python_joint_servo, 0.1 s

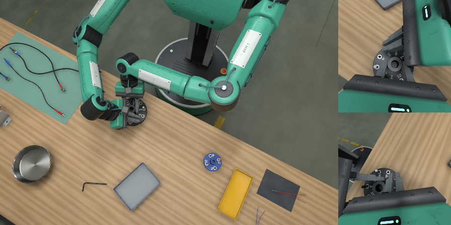R joints 58 23 -52 79 -88 94 -70, 622 -59 847, -28 53 -80, 88 47 0, 7. L joints 84 -1 -99 91 -129 96 113, 588 -101 838, 54 21 -81, 34 -94 -1, 39. Torso joints 556. Camera 817 180 1780, -28 -13 -95, -41 91 0
right.servo_j([1.020, 0.408, -0.911, 1.382, -1.541, 1.644, -1.229])
right.gripper.move(0.007)
left.servo_j([1.465, -0.018, -1.732, 1.582, -2.249, 1.671, 1.974])
left.gripper.move(0.039)
torso.move(0.556)

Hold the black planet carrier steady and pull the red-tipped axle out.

right.servo_j([1.042, 0.411, -0.903, 1.395, -1.523, 1.662, -1.205])
right.gripper.move(0.000)
left.servo_j([1.465, -0.019, -1.732, 1.580, -2.247, 1.671, 1.972])
left.gripper.move(0.029)
